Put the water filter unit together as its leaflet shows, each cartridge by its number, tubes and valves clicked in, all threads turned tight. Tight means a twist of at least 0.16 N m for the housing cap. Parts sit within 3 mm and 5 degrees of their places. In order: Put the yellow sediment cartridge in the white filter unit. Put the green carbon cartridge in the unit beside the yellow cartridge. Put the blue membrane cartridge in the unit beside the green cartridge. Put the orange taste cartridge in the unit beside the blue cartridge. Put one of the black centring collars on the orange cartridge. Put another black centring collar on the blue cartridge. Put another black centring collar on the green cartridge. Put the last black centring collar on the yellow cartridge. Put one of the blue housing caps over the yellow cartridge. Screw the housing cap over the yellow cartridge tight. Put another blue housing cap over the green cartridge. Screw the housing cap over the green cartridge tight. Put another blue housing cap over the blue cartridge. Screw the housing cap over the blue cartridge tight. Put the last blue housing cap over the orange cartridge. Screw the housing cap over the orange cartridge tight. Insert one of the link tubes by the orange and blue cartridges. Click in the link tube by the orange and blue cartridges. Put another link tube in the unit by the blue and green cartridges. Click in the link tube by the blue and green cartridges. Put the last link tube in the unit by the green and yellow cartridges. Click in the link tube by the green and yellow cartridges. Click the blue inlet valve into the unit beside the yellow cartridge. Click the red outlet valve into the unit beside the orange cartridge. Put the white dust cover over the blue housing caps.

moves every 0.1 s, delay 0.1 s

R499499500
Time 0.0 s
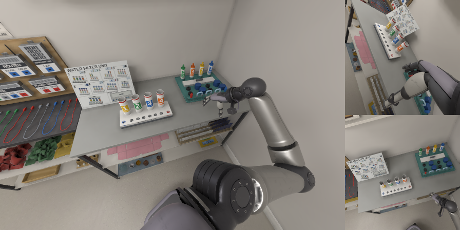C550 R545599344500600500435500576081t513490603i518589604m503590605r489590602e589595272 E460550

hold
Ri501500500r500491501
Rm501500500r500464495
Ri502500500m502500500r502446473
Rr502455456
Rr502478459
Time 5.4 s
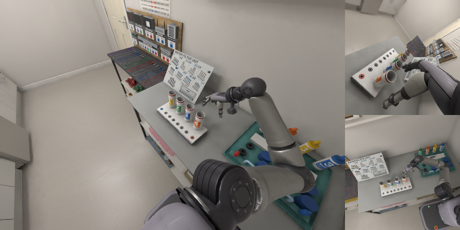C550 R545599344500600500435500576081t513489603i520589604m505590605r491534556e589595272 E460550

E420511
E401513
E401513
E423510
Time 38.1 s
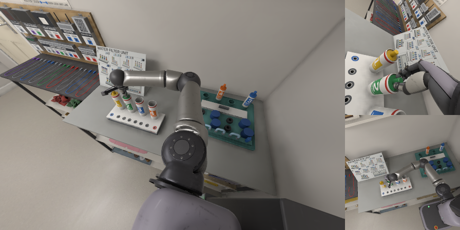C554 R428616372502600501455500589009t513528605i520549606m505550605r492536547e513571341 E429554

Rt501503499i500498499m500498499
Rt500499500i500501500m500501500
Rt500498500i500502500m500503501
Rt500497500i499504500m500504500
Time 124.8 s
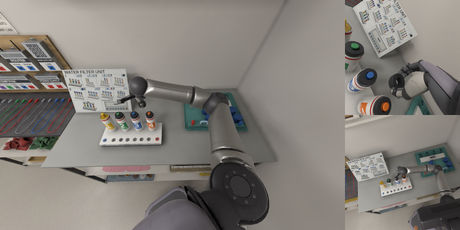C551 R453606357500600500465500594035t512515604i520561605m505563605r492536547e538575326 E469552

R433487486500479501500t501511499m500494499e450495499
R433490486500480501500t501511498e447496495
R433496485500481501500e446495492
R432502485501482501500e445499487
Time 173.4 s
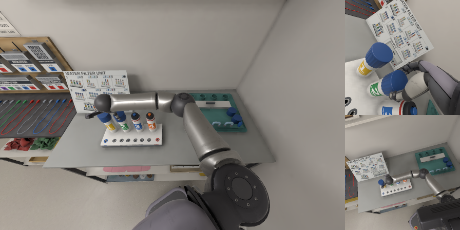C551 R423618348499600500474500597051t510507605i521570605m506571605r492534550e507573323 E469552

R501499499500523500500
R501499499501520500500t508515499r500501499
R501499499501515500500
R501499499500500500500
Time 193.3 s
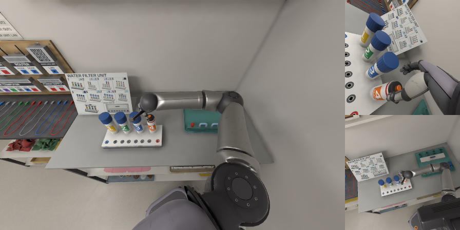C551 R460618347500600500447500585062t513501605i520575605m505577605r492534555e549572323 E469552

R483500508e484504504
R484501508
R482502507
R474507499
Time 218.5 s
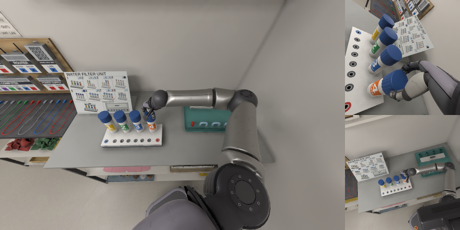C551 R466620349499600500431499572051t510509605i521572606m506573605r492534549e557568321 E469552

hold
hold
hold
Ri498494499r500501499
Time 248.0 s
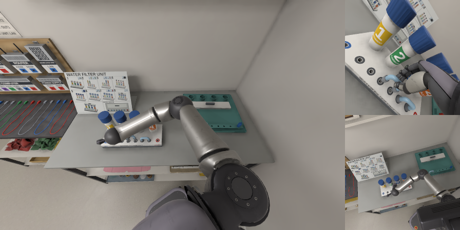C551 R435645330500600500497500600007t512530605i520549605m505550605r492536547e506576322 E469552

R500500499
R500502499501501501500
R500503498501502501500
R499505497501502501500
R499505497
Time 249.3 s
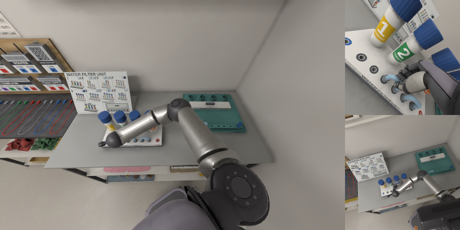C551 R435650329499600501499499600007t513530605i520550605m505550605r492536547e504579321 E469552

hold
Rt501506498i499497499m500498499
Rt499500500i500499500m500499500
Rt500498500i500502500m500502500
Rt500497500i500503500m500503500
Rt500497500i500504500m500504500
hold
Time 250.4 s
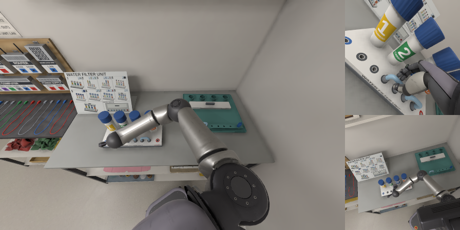C551 R435650329499600502499498600016t513525605i520554605m506554605r492535549e504579321 E469552

R501493500r500499504
R501492500t500506500i500495500m500495500r500499504
R500492500r500500502
R500493499i500495500
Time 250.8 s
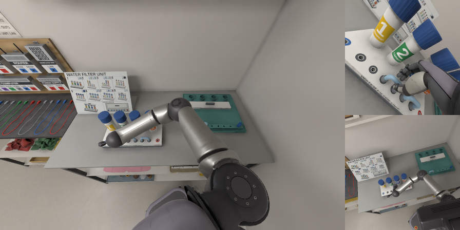C551 R435649329499600502499498600015t513526605i520553605m506553605r492534554e505578321 E469552

R500497499t500506500i500495500m500495500
R500501499t500505500i500495500m500495500
R500504499t500505500i500495500m500495500
R499506499i500496500
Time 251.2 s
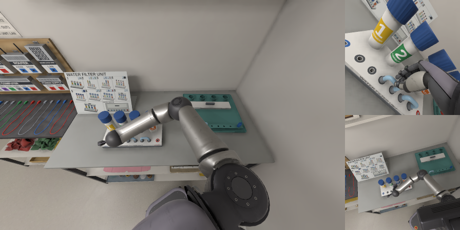C551 R435648329499600502499498600001t513533605i520547606m506547605r492534555e505577322 E469552

R500506499t500506498i499497499m499498499
R500508498t501508497i499497499m499497499r500500498
R500510498
R500512498m500497499r500500497
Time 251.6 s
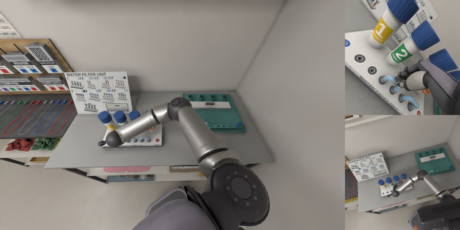C551 R434648330499600502499498600000t512535605i520544605m505545605r492534555e504578322 E469552

R500514498
R500516499
R500517499r500501498
R499501501500500500500
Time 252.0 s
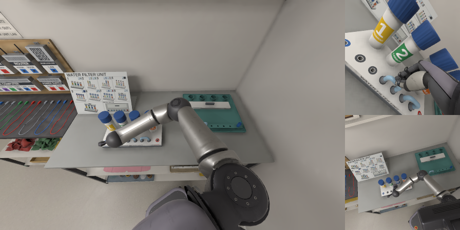C551 R434649330498600503499497600000t512535604i519543605m505545604r492534552e503578322 E469552

R499501500499500499500
R499501500
hold
hold
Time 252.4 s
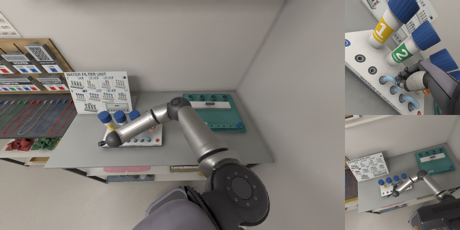C551 R435648329499600502499498600000t512535604i519543605m505545605r492535551e504577321 E469552

hold
R500490498i500498499
R501477498t501501499i500503500m500502500r500500501
R501458500t500490500i501510500m500509500r500499503
R503445500t500484501i501514501m500513501r500499504
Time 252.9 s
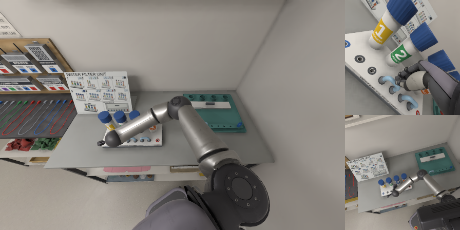C551 R435646329499600502499498600000t513537604i520544605m505544605r492535551e505575322 E469552

R505437501t500485501i500512500m500512501r500499504e515471505
R509434501e519472504
R514435503499500500500m500503500e523472504
R520437504e526471503
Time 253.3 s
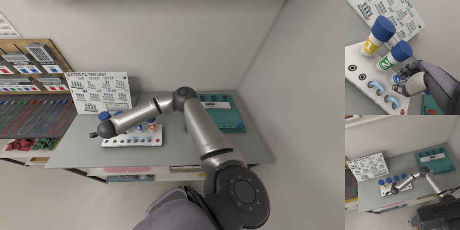C551 R436626330499600502499498600023t513522605i520557606m505558606r492534555e509566323 E469552

R527444506e532473503
R533456508e537480502
R541471510e544488502
R548484512e550495501
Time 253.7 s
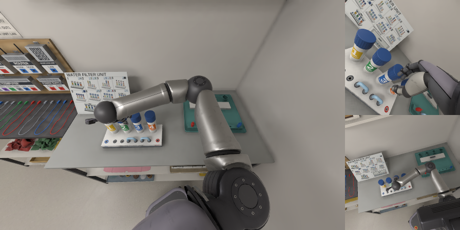C551 R445607332498600501499499600025t513521605i520558605m505558605r492534555e520556325 E469552

R555497513e556502499
R559509514500501499500e561509495
R560518515e562513491
R560524515e562518486
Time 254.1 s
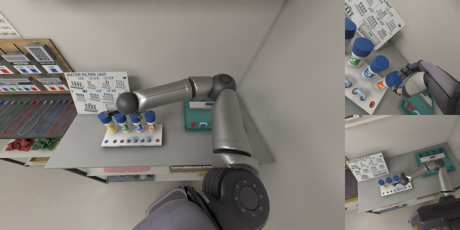C551 R463604337499600501499499600025t513521605i520558605m505558605r492534555e539556324 E469552

R559527514
R558530513499500499500
R557531513
R557532513
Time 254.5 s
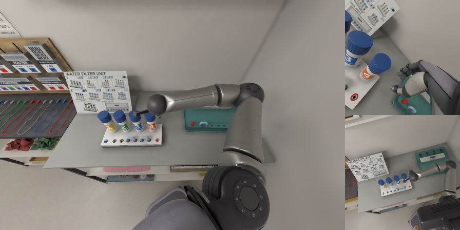C551 R483612342499600501500499600025t513521605i520558605m505558605r492534555e560561319 E469552

R557533513
R557532514500501500500
R557532514
R557531514e535511460
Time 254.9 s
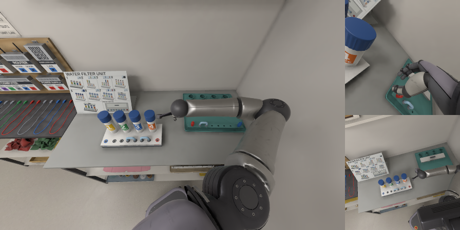C551 R503623347499600500500500600025t513521605i520558605m505558605r492534555e577568307 E469552

R558531514e530508461
R558530514e525505463
R559529514
R559527515500501499500
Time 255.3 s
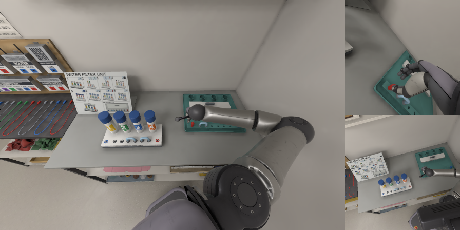C551 R523635353499600500500500600025t513521605i520558605m505558605r492534555e588573294 E469552

R556525514
R550523512
R538520509500500500500
R525517506
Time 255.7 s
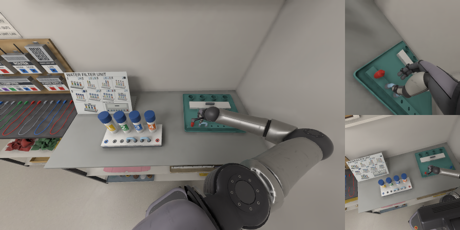C551 R542644358500600500501500600025t513521605i520558605m505558605r492534555e593574285 E469552

R513511503
hold
hold
R499499500
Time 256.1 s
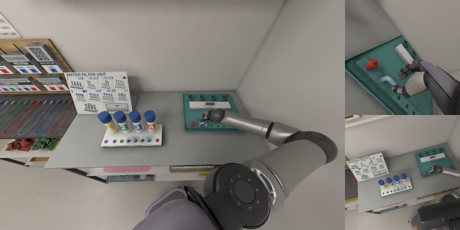C551 R549649360500600500501500600025t513521605i520558605m505558605r492534555e594574283 E469552

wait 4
R498499500
hold
hold
hold
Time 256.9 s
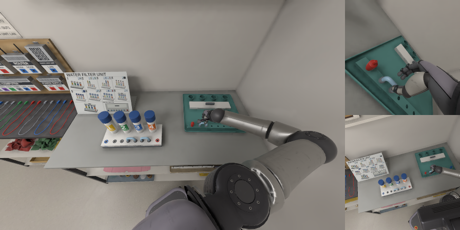C551 R549649360500600500501500600025t513521605i520558605m505558605r492534555e594574283 E469552

R499505500
R499510500
R499514500
R499513499
R499508499
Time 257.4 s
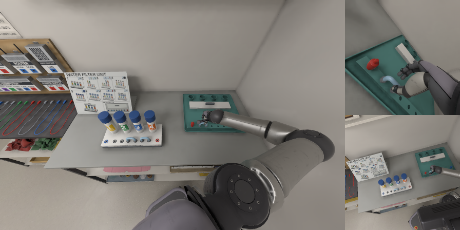C551 R549652360500600500501500600025t513521605i520558605m505558605r492534555e593574285 E469552

R500504499
hold
Rt500506500i500496500m500495500
R499499500t500507500i500495500
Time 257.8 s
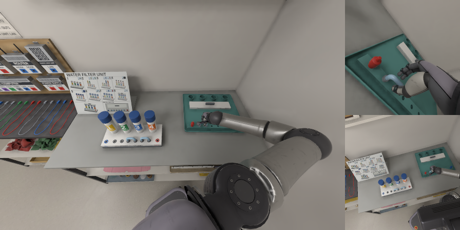C551 R549654360500600500501500600025t513521605i520558605m505558605r492534555e592574286 E469552

Ri500495500m500494500
Rt500506500i500495500m500494500
Rt500505500i500495500m500494500
Rt500505500i500495500m500494500
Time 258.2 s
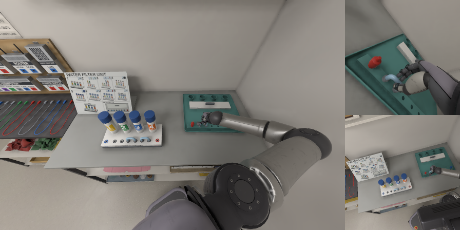C551 R549654360500600500501500600012t513527605i520553605m505552606r492534555e592574286 E469552

Rt500500499i500494500m500499500
Rt500505498i500498499m500498498
Rt501510496i499497498m500496497r500500499
Rt501515495i499497498m500494497r500500497
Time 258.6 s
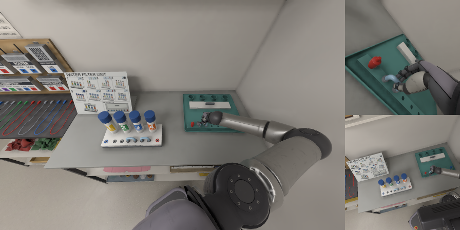C551 R549654360500600500501500600009t513527605i520549606m505549606r492534555e592574286 E469552

Ri499496498
Rt501513496i499495498m499494498
Ri499494498r500500498
Rr500500498
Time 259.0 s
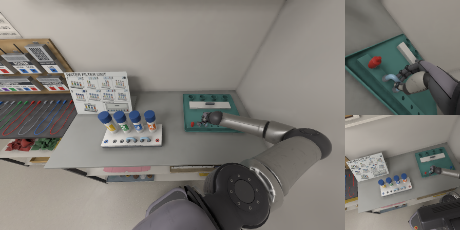C551 R549654360500600500501500600007t513530604i520550605m506549605r492534553e592574286 E469552

Rr500500498
hold
Rr500500498
R499495500
R499486500
R496474499t501512496r500501498
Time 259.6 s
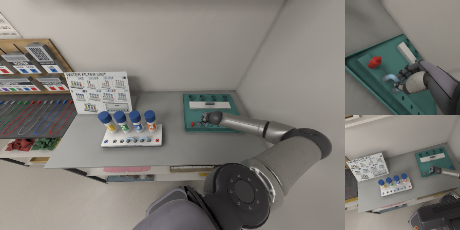C551 R549654360500600500501500600007t513530604i520550605m505549606r492534549e592574286 E469552

R491464497
R480457495
R469453493
R458453491r499501499
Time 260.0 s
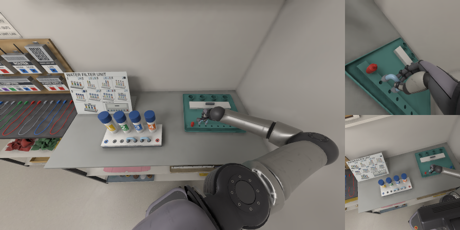C551 R546643359500600500501500600007t513530604i520550605m505549606r492535548e594574282 E469552

R451456489
R447459488500499499500
R445461488
R444463487
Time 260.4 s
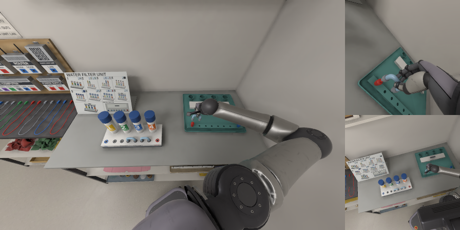C551 R531628356500600500501500600007t513530604i520550605m505549606r491535547e592573288 E469552

R443464487
R443465487
R442466487
R441468487e459483540
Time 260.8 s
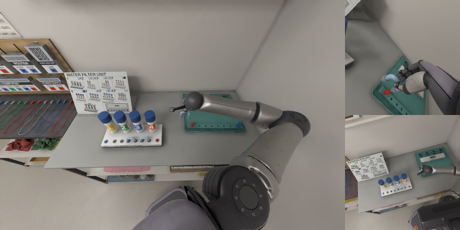C551 R512615351500600500500500600007t513530604i520550605m505549606r491536547e583569301 E469552

R441469486500499500500e454482538
R441470486e450481535
R440470486e446478531
R439473486e443479527
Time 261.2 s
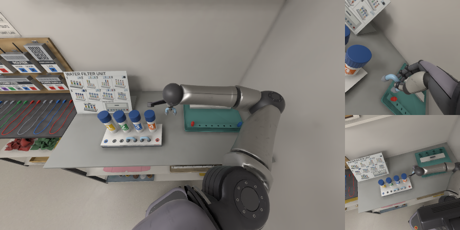C551 R492604347501600500500500600007t513530604i520550605m505549606r491536547e568562314 E469552

R438474486500499500500e440480522
R437476485e439481516
R436479484e437482511
R436483484e436485506
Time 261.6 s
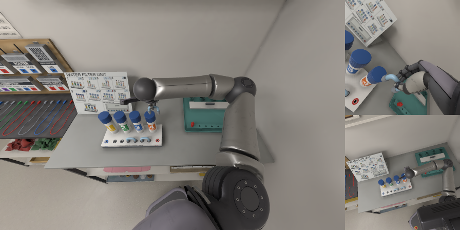C551 R471596342501600500499500600007t513530604i520550605m505549606r491536547e547556323 E469552

R435487484500499501500e436488502
R435493484e436492497
R435500484e436497493
R437510485e438503490
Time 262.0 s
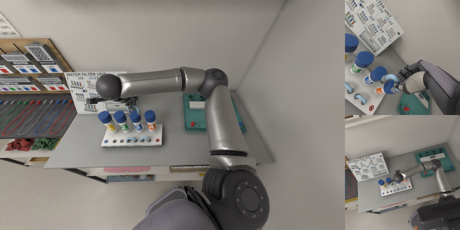C551 R449590337500600499498501600007t513530604i520550605m505549606r491536547e525551324 E469552

R440521486e441509488
R446533487e448515487
R454544488501499500500e455521487
R462552490e463527488
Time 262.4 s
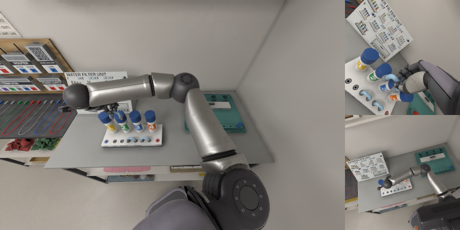C551 R428597332501600499498501600007t513530604i520550605m505549606r491536547e504553320 E469552

R471558493e470530490
R478562495e477533491
R485565496e482534492
R490564497500499501500e486534492
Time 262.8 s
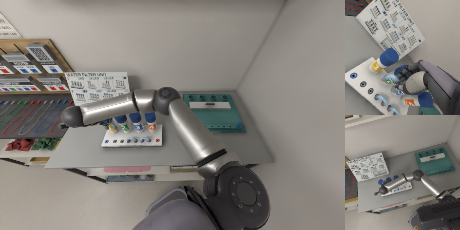C551 R417616330501600500498501600007t513530604i520550605m505549606r491536547e492563315 E469552

R493560497e489532493
R496551498e492527493
R499539498e494522495
R500525500
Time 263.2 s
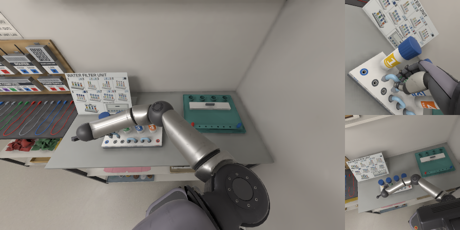C551 R414638329501600499497501600007t513530604i520550605m505549606r491536547e488575313 E469552

R500518499
R500512499
hold
hold
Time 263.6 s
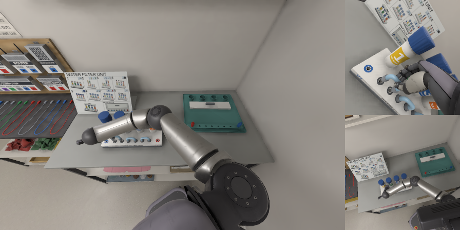C551 R413645329500600499497501600007t513530604i520550605m505549606r491536547e487578311 E469552

hold
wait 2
R501499499t500511497m500493497r500501500
R502499499
hold
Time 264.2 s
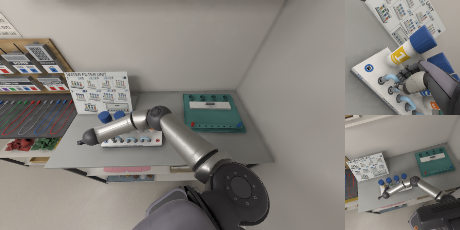C551 R413646329500600499497501600007t513530605i520549605m505549606r491536547e487578311 E469552

hold
hold
hold
R500501499
R500503499
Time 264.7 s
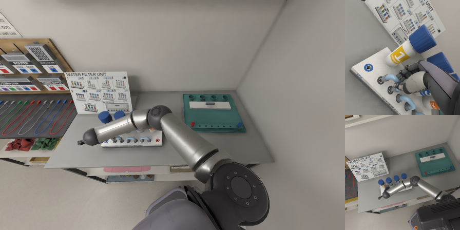C551 R414646329500600499497501600007t512530605i520549605m505549605r491536547e487578312 E469552

R500505498
R500506498
R500506499
R500506499t501512496
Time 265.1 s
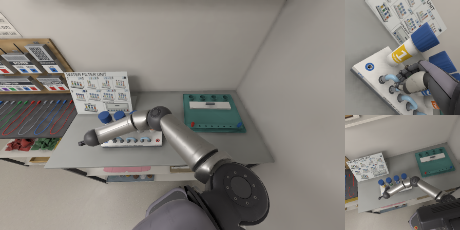C551 R414647328500600499497501600007t512530605i520549605m505549605r491536547e487579311 E469552

R500506499
R500506499
R500505499
R500503499
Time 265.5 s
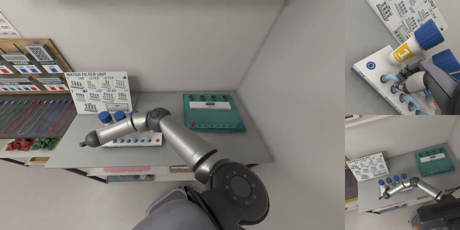C551 R414650328500600499497501600007t512530605i520549605m505549605r491536547e486580311 E469552

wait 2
Rt501506498i499497499m500497498
Rt500499500i500499500m500499500
Rt500498500i500502500m500502500
Rt500498500i500503500m500503500
Rt500497500i500504500m500504500
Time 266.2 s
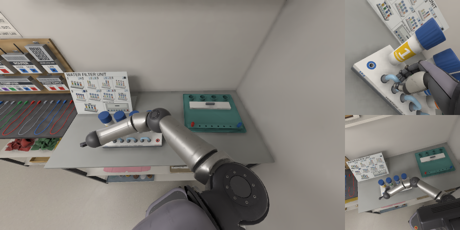C551 R414650328500600499497501600009t513528605i520550605m506550606r491536547e486580311 E469552

Rt500497500i500504500
Ri500501500m500502500r500499502
Rr500498505
R500498500r501498505
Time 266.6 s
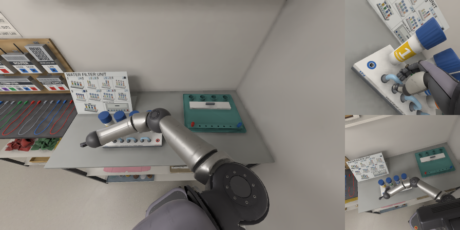C551 R414651328500600499497501600016t512525605i520554605m506553606r491536547e486581310 E469552

R500496500r501498505
R501493499r500499504
R501492499t500507500i500496500m500495500r500500504
R501492499
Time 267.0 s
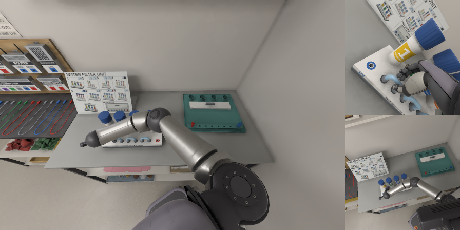C551 R414650328500600499497501600016t512524605i520553605m506554605r492534553e486580311 E469552

R500493500i500495500m500494500
R500497500t500507500i500495500m500494500
R500501499t500506500i500495500m500494500
R500504499i500495500m500494500
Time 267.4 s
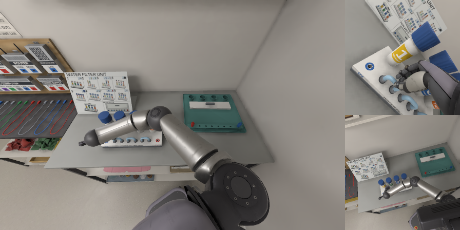C551 R414648328500600499497501600004t512531605i520548605m506547606r492534556e487579311 E469552

R500506499t500503499m500499499
R500507499t501507497i499498499m499497498r500500499
R500509498t501510497i499498499m499497498r500500497
R500510498t501509497e500509498
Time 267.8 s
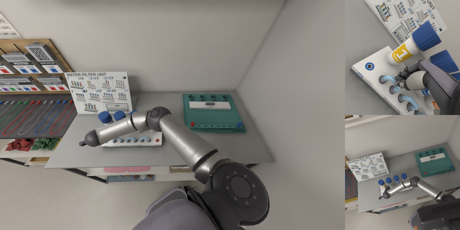C551 R414648329500600500497500600000t512535605i520544605m506544605r492534556e486579311 E469552

R501512499499500499500
R501515499i500498499r500500498
R501517499
R501518498
